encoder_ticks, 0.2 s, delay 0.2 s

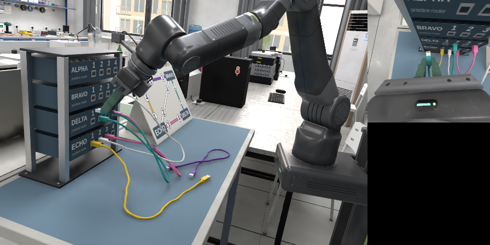R joints -44 47 64 -33 46 62, 669 385 213, 58 0 -82, 1 -100 0, 13. Torso joints 480. Camera 374 1061 414, 15 -94 -29, -98 -18 11
1550,2582,2781,1668,2577,2751,13,480

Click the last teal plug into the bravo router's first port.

1589,2571,2764,1657,2641,2796,0,480
